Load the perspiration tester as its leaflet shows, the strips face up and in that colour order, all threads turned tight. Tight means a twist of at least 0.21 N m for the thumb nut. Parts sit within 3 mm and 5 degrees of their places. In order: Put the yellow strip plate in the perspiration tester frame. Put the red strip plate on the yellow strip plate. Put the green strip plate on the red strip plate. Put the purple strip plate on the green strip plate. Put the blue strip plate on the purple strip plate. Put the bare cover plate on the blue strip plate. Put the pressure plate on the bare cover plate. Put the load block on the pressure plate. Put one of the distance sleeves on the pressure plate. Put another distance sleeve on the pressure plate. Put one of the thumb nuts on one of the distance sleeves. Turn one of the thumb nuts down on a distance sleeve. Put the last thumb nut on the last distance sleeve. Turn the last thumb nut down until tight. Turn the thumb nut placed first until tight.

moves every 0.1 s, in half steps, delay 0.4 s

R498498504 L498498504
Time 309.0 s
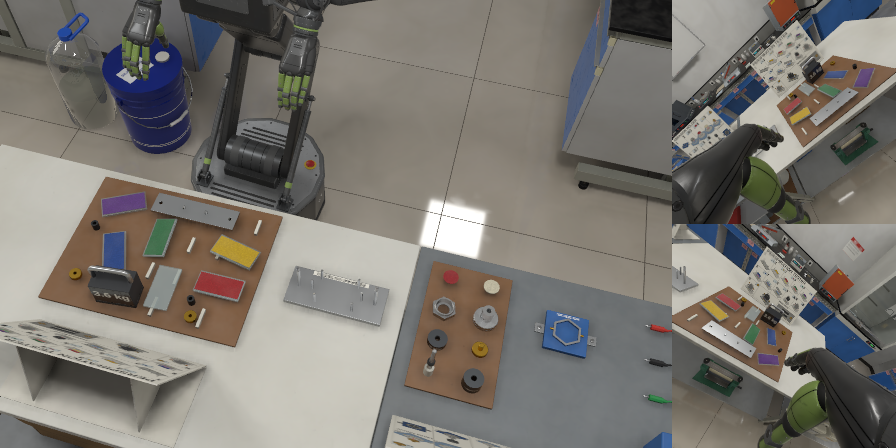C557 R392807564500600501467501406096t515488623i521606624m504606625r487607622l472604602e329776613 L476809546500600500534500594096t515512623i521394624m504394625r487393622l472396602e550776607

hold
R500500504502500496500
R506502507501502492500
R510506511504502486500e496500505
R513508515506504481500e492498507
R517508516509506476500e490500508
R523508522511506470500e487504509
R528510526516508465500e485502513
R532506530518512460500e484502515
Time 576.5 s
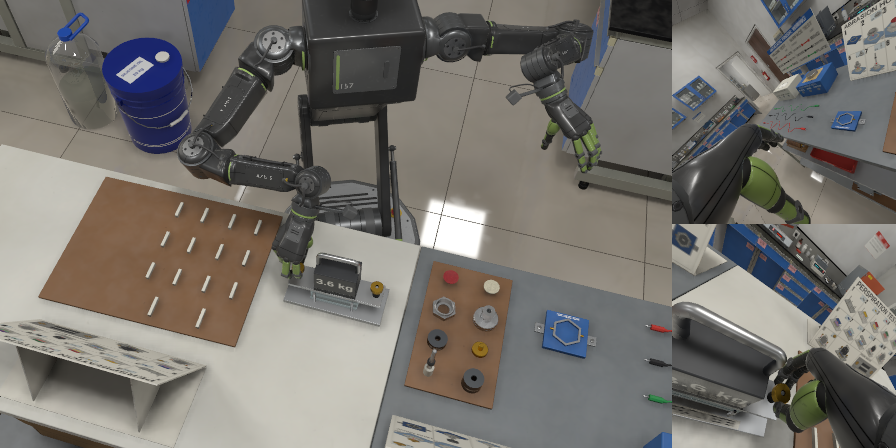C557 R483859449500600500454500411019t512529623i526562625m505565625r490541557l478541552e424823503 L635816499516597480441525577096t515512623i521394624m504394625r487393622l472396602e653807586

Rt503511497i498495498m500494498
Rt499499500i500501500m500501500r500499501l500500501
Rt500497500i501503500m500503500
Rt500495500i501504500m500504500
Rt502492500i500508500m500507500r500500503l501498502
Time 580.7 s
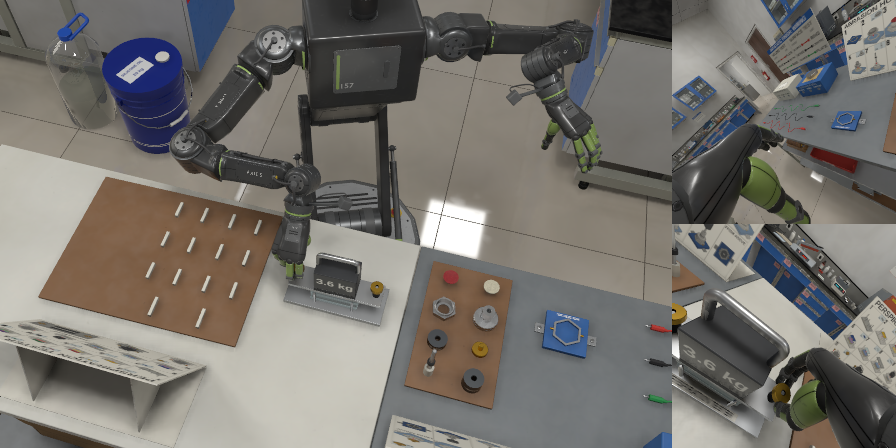C557 R483859449500600500474500404020t511530624i524564625m506566625r490541558l479541553e420823506 L635816499516597480441525577096t515512623i521394624m504394625r487393622l472396602e653807586

hold
hold
Rt506521493i499491497m500489496r500499500
Rt499500500i500499500m500499500
Rt499498500i500502500m500502500
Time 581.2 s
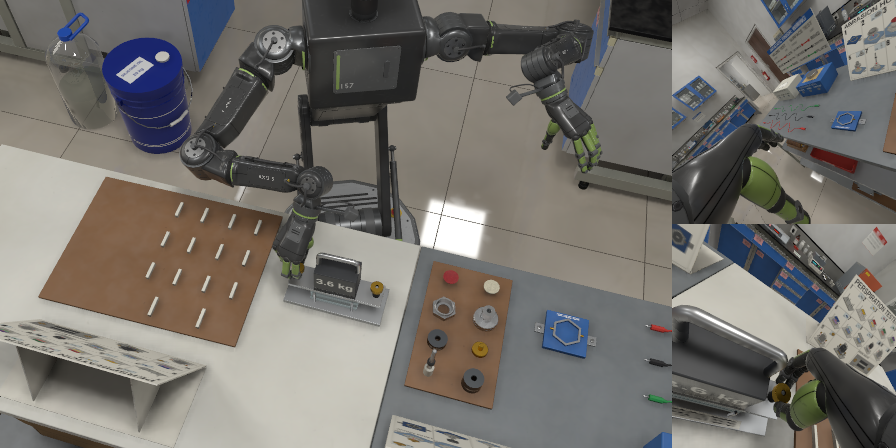C557 R483859449500600500453500412020t511530624i523564625m506566625r490542556l478542551e426824503 L635816499516597480441525577096t515512623i521394624m504394625r487393622l472396602e653807586

Rt500496500i500504500m500504500
Rt502492500i500508500m500507500r500499502l500499501
Rt504492500m500507500r500499504l500499503
Rt503496500i500502501m500503500l501497504
Rt502500500m500499500r500499506l501499505
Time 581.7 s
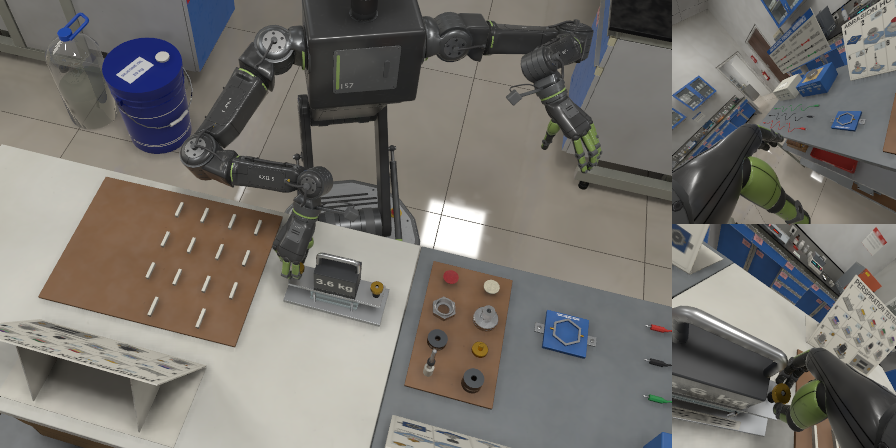C557 R483859449500600500453500412023t510528624i524566625m506567626r490542556l478542551e426824503 L635816499516597480441525577096t515512623i521394624m504394625r487393622l472396602e653807586

R497498503500494500500t501501500i500499500e493490501
R497498503500480500500t501501500r500500504l500500502
R495498502500470500500r500500502l500499502
R495498502501466498500r500500502l500500502
R495498502499466497500r500500502
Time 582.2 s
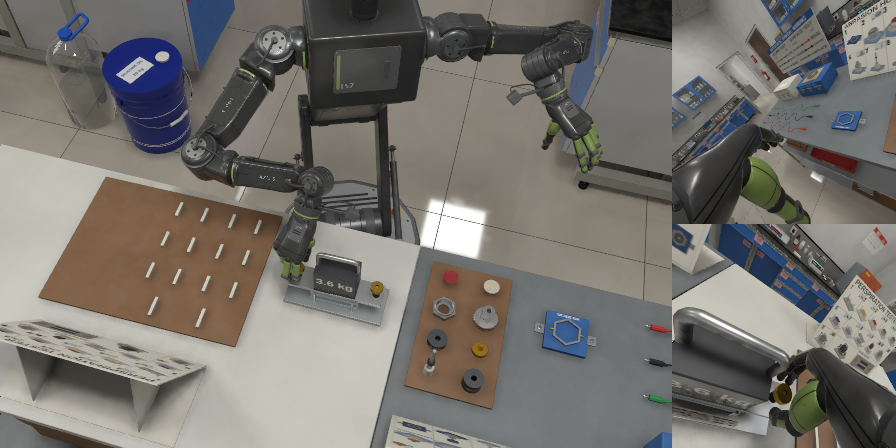C557 R484859449500600500453500412037t514520624i524572626m506574625r490541561l479539555e426824503 L635816499516597480441525577096t515512623i521394624m504394625r487393622l472396602e653807586

R497498503498466499500l500500502
R497498503500466500500
R496498500500466500500
R496498500500466500500
R497498503500466500500
